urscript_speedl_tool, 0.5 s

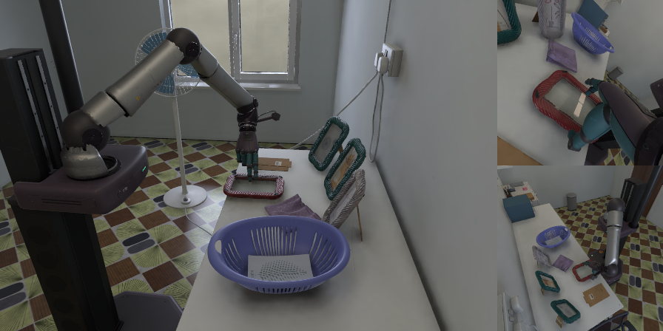R 7 571 1093, 3 99 -11, -2 -11 -99, 96, tips 15 3 117, 24 130 110, 4 112 125, -9 33 68, -20 34 62. Camera 617, -1 45 89, 100 2 0

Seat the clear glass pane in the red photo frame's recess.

speedl(in_tool([-0.019, -0.041, -0.007, -0.09, -0.02, -0.18]), a=5)
rq_move(0)
set_thumb([0.000, 0.000, 0.000])
set_index([0.000, 0.000, 0.000])
set_middle([0.000, 0.000, 0.000])
set_ring([0.000, 0.000, 0.000])
set_little([0.000, 0.000, 0.000])
